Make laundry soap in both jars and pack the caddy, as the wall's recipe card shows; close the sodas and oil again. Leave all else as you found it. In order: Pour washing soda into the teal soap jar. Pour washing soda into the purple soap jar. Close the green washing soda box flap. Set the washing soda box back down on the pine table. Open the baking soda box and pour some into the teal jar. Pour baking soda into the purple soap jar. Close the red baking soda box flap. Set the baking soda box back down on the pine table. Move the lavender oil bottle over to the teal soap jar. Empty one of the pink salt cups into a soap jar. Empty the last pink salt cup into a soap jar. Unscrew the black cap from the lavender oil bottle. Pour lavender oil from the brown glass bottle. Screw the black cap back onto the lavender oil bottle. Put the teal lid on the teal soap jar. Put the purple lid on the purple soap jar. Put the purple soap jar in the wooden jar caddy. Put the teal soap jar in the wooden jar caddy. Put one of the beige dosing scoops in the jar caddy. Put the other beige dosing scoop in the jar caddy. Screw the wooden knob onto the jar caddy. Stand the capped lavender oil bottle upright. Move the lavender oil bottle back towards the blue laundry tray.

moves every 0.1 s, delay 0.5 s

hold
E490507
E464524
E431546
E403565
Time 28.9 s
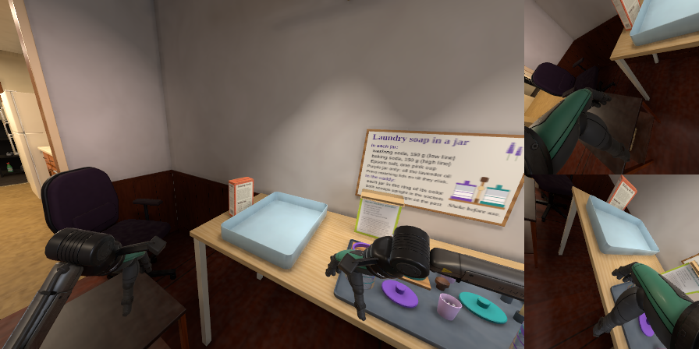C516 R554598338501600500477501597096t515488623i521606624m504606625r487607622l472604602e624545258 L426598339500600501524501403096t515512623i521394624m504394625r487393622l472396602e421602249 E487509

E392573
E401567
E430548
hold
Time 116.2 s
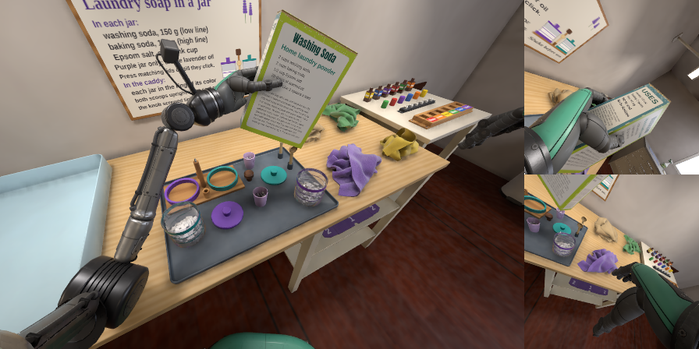C545 R603550309501600499479501598096t515488623i521606624m504606625r487607622l472604602e626558224 L506531358599489504504500400049t515487624i520423625m504423626r487425621l472426609e434591271 E503537

hold
R496498501500500499500
hold
R502500498
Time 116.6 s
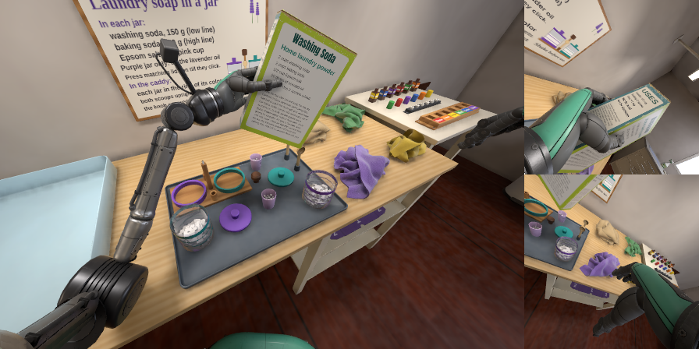C544 R602551309500600500479500598096t515488623i521606624m504606625r487607622l472604602e622558226 L506530358599490504504500400049t514487624i520423625m504423626r487425621l472426609e431591272 E503537

hold
Lt503467492m500507498l501500500
hold
B501498500
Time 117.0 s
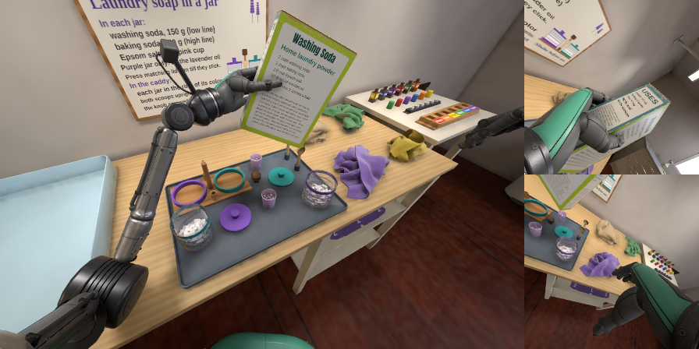C545 R603551309501600499479501598096t515488623i521606624m504606625r487607622l472604602e624558225 L506531358599489504504500400049t514487624i520423625m504423626r487425621l472426609e433591272 E503537

B507490500
B514478500
B519470500
Lt504468493 B518472500
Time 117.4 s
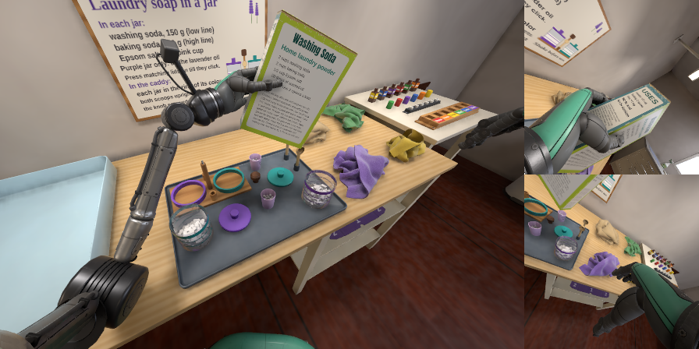C544 R603551309500600499479501598096t515488623i521606624m504606625r487607622l472604602e624558225 L506531358599490504504500400049t514487624i520423625m504424625r487425621l473426609e432591272 E503537

B511483500
hold
hold
hold
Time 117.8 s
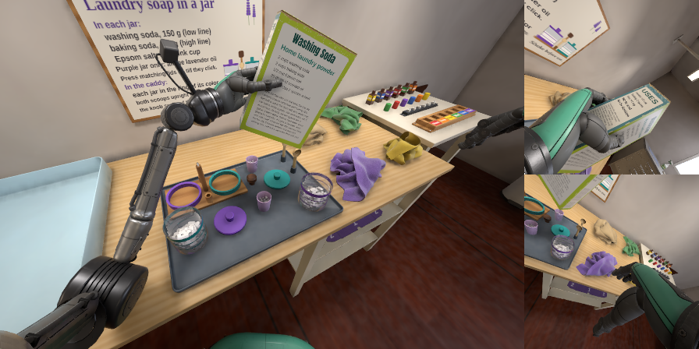C544 R603550309501600500479500598096t515488623i521606624m504606625r487607622l472604602e625558225 L506530359599489504504500400049t514487624i520423625m504424625r487425621l473426609e433591272 E503537

hold
hold
Lt503467492l499500501
hold
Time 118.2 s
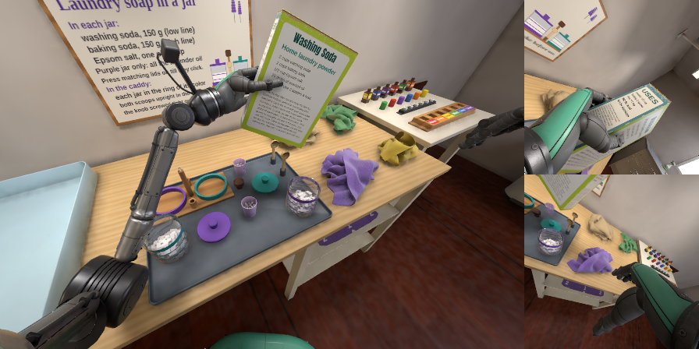C544 R603551309500600499479501598096t515488623i521606624m504606625r487607622l472604602e624558225 L506530358599489504504500400049t515487624i520423625m504424625r487425621l473426609e432591272 E503537

hold
hold
L499499500l500499500
L493501503500499499500
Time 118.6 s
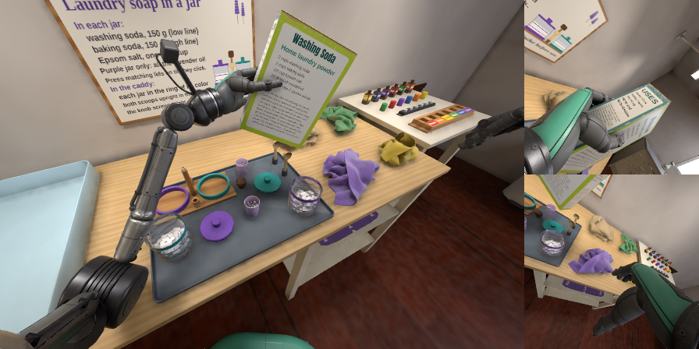C545 R603551309500600499479501598096t515488623i521606624m504606625r487607622l472604602e623558225 L506531358599490504504500400049t515487624i520423625m504424625r487425621l473426609e431591271 E503537

L483504506500498500500
L468507510501496500500
L455510514501495500500
L448512516501494500500
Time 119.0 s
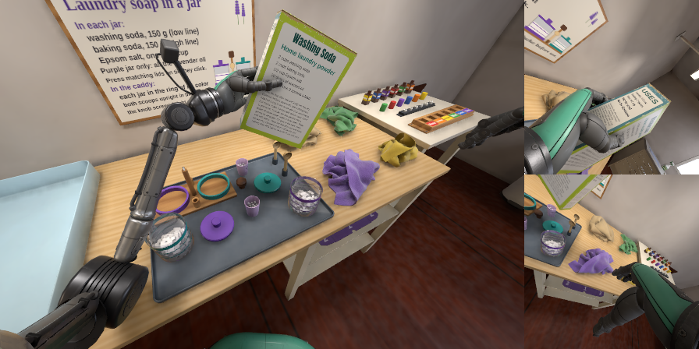C544 R603551309500600500479501598096t515488623i521606624m504606625r487607622l472604602e624558225 L506530358599490504504500400049t515487624i520423625m504424625r487425621l472426610e432591272 E503537

L446513517501494500500
L446513518502494500500
L446512518502494500500
L446512517501493500500
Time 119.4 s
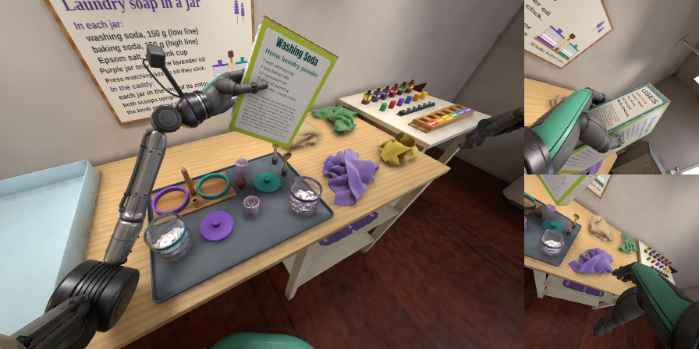C544 R603551309500600500479501598096t515488623i521606624m504606625r487607622l472604602e624558225 L493534363599490509509501400049t515487624i520423625m504424625r487425621l472425610e426591270 E503537

L446512517501493500500
L447513517501494500500
L447513518501494500500
L447512518501493501500
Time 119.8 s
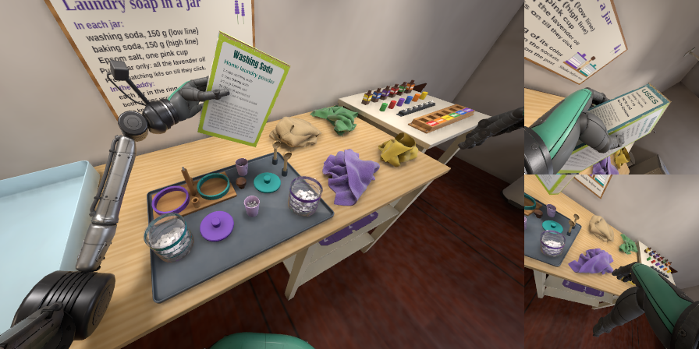C544 R603551309500600500479501598096t515488623i521606624m504606625r487607622l472604602e624558225 L470540371598491517518503402049t515487624i520423625m504424625r487425621l472425610e418591266 E503537

L447512518502493501500
L446512517502493500500
L447513517501493500500
L448512516501494500500
